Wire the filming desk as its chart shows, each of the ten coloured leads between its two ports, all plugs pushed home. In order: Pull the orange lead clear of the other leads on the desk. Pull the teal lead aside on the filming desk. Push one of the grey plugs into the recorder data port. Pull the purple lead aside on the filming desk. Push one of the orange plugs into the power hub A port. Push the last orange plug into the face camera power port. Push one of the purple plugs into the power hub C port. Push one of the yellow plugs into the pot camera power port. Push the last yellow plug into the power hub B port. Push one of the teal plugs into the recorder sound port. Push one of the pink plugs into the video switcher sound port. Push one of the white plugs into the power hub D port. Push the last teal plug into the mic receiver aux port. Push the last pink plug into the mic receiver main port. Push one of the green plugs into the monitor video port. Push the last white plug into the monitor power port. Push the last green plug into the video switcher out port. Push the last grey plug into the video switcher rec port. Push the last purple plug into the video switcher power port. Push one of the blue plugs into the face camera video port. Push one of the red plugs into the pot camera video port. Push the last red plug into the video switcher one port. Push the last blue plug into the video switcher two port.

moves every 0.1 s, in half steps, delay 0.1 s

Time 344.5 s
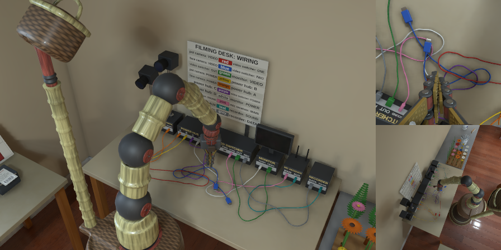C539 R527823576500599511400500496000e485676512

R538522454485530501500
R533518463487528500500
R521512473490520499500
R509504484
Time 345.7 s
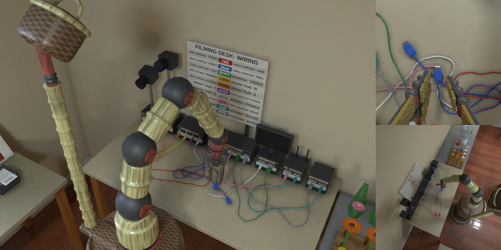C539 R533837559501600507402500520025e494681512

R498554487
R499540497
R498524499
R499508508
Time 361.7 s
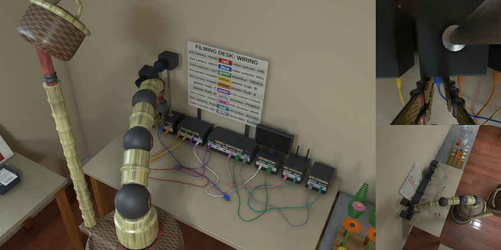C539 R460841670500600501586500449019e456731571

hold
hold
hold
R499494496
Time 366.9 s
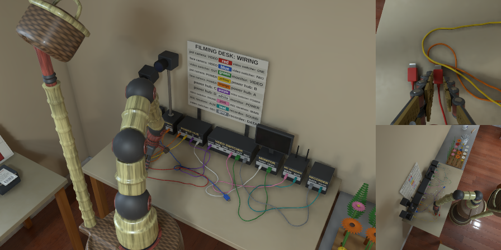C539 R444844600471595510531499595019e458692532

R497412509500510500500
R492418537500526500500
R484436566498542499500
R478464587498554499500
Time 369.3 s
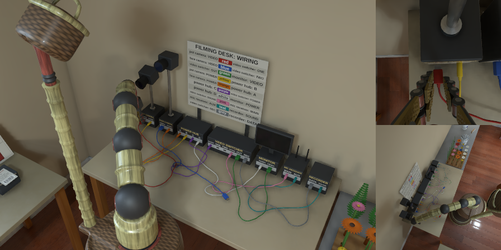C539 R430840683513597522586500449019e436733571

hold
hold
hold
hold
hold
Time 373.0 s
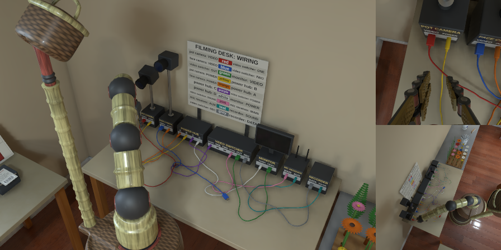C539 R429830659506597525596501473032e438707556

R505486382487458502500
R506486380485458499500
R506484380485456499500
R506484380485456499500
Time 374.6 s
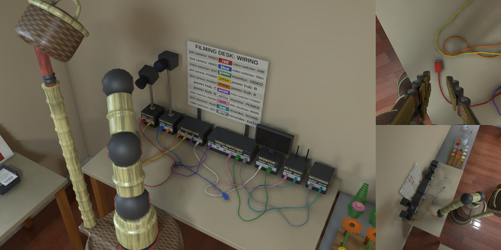C539 R431829585500600500579500562032e442677521

R499516496
R499538497
R501556498
R501562498
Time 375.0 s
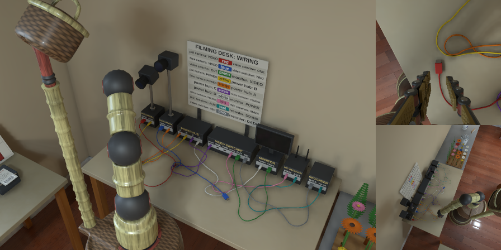C539 R431837585500600500579500561032e441682526

R501560496502498501500
R501550496
R501534496
R501520496
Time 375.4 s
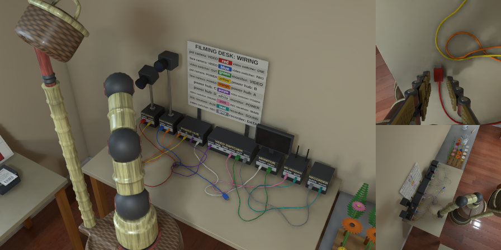C539 R431849585500600500578500562032e440689533

R501508496
hold
hold
R501496498500500500468
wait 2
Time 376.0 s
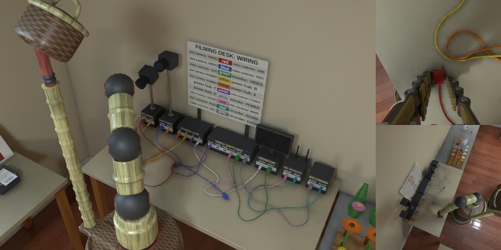C539 R431850585500600501578500562032e440690534

hold
hold
hold
hold
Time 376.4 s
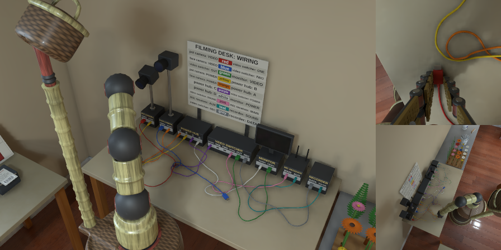C539 R431850585500600501578500562020e440690534

hold
hold
hold
R503474497
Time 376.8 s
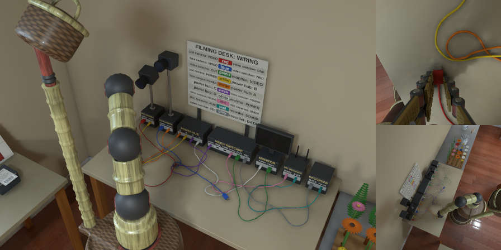C539 R431850585500600501578500562019e440690534

R509452499500502500500
R535440503500512500500
R567444507500522500500
R595456512500530500500
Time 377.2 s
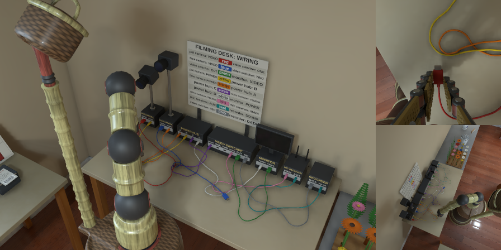C539 R436841586500600501582500557019e443685529

R609470515498534499500
R613474516499534497500
R613474516501536498500
R613472516501536498500
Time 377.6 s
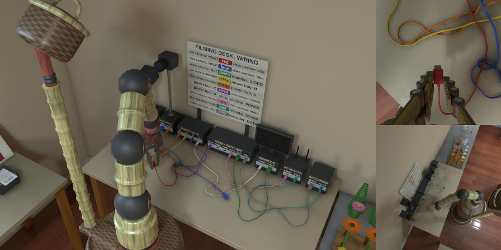C539 R460834589499600501594501535019e455681527

R613472514499536497500
R613476516499536496500
R613480522501538496500
R613484529501538498500
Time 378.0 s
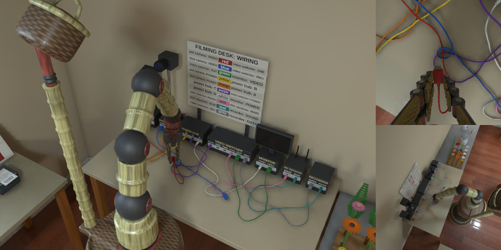C539 R488829593499600501600501504019e469681526

R610488536501540498500
R608494544499542497500
R604502549499542497500
R600506554501540498500
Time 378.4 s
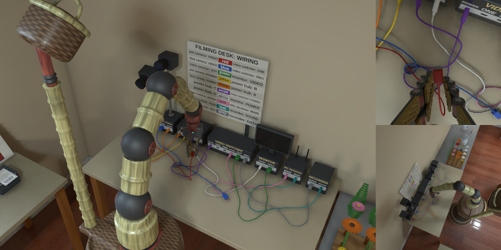C539 R512828603499600500596501474019e481687532

R592512553501538498500
R579520549501530496500
R563530544503522497500
R546536538503516499500
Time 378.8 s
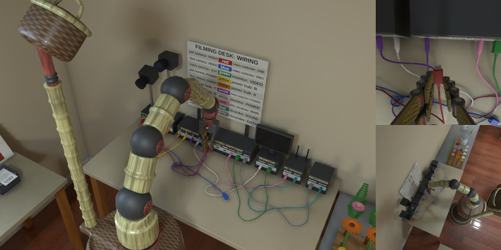C539 R530832614500600500588500452019e491698540

R534540532503510499500
R522536524
R513528517
R506514508
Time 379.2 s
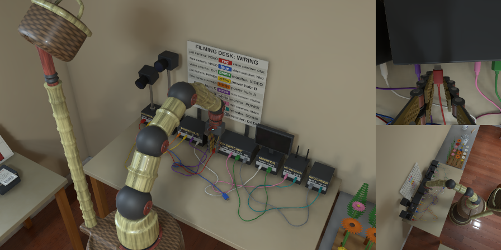C539 R535840620500600500585500448019e495707546

hold
hold
R500494500495500503500
R503492503492500506500
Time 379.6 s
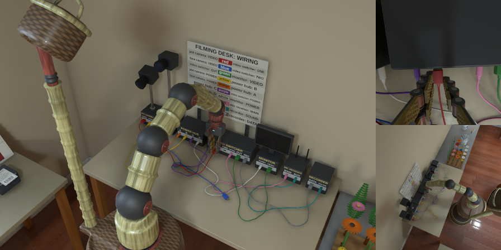C539 R535841620499600499585500448019e496708547

R504494506492500504500
R506496506
R506496506
R508494509
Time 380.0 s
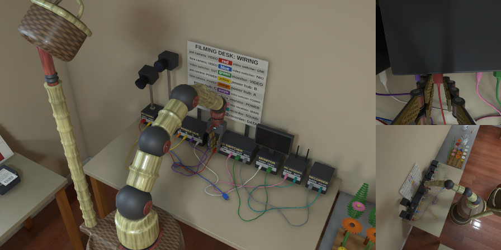C539 R536841622497600495585500448019e497711549

R510496514
R511496516
R510496516
R508496513
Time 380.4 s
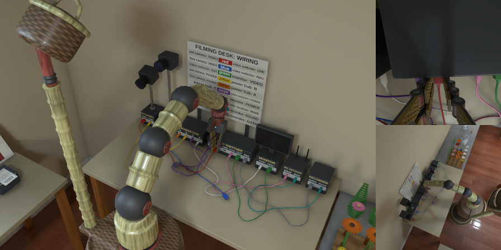C539 R537840623497600495586500448019e497714550

R502496501
R497496495
R498496493
hold
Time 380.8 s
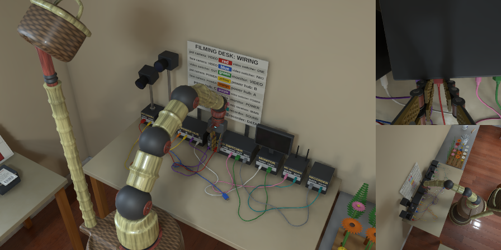C539 R537841623498600496585500448019e497712549

hold
hold
R498494493499500502513
hold
hold
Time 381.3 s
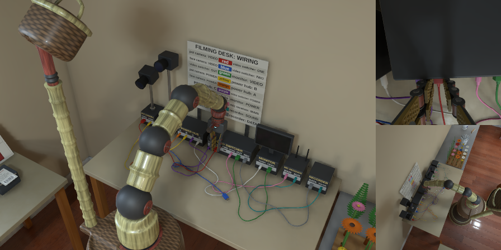C539 R537841623497600496585500448019e497712549

hold
hold
R501498498
R501496498
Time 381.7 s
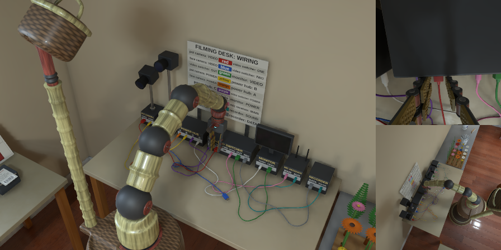C539 R537840623497600496585500448032e497712549

R497482491
R492462479500502500500
R488452454501514498500
R487454432501528498500
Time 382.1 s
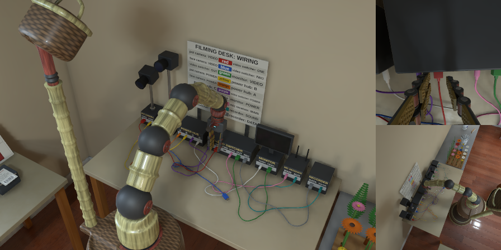C539 R536836620497600496584500446032e495705544

R495466425500544500500
R507480427502556501500
R515488429500562500500
R515488429500564500500
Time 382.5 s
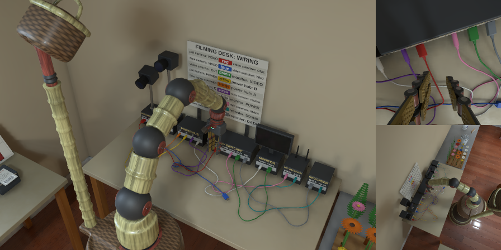C539 R535830604497600499560501420032e494694534

R512486430500562500500
R511484428500562500500
R512484426499562497500
R514486427499562497500
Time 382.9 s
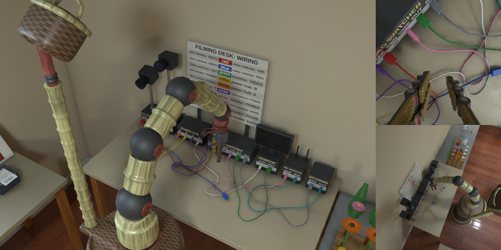C539 R538828589497600501516501401032e494687524

R513488428498562499500
R512488430498562499500
R512486430499562497500
R511486428498562499500
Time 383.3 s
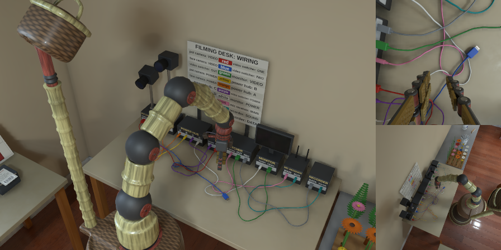C539 R540825574499600502469501405032e493681514

R511486428498562499500
R513488428498562499500
R511496434496556499500
R510506444496548499500
